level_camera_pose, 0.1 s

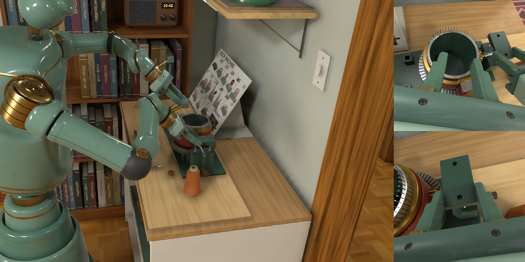R 38 726 1278, 74 64 18, 25 -2 -97, 45. L -22 642 1412, 75 64 -13, -17 0 -98, 35. Base. Camera 882, 3 48 88, 100 -6 0
R510682570574564518525498403045 L495660603575564487483500402035 B500500500

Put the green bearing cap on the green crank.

R509682570575564518525498403035
